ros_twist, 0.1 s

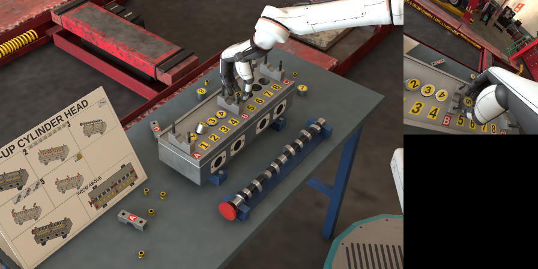R 664 -163 166, -9 9 -99, 65 -75 -13, 26, tips 22 42 177, 33 90 178, 9 89 178, -14 61 79, -31 60 72. Base. Camera 691 1104 1178, 5 -73 -68, -100 -7 0

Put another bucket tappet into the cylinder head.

twist: {linear: {x: 0.005, y: -0.011, z: -0.014}, angular: {x: -0.04, y: 0.00, z: 0.00}}
gripper: {position: 0.011}
thumb: {thumb_x: 0.000, thumb_y: 0.000, thumb_z: 0.000}
index: {index_x: 0.000, index_y: 0.000, index_z: 0.000}
middle: {middle_x: 0.000, middle_y: 0.000, middle_z: 0.000}
ring: {ring_x: 0.000, ring_y: 0.000, ring_z: 0.000}
little: {little_x: 0.000, little_y: 0.000, little_z: 0.000}
cmd_vel: {linear: {x: 0.000, y: 0.000}, angular: {z: 0.00}}
